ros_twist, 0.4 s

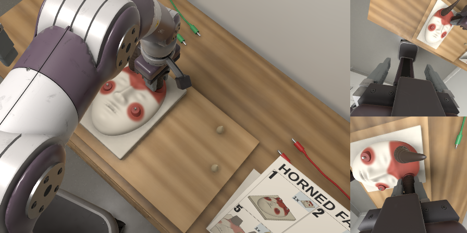R 531 -187 105, -1 1 -100, 95 -30 -1, 30. L 349 39 364, 0 0 -100, 0 -100 0, 94. Base. Camera 194 -343 857, 34 10 -94, 42 -91 6

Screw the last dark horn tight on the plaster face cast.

right_twist: {linear: {x: 0.001, y: 0.000, z: 0.001}, angular: {x: 0.00, y: -0.03, z: 2.00}}
right_gripper: {position: 0.020}
left_twist: {linear: {x: 0.000, y: 0.000, z: 0.000}, angular: {x: 0.00, y: 0.00, z: 0.00}}
left_gripper: {position: 0.094}
cmd_vel: {linear: {x: 0.000, y: 0.000}, angular: {z: 0.000}}
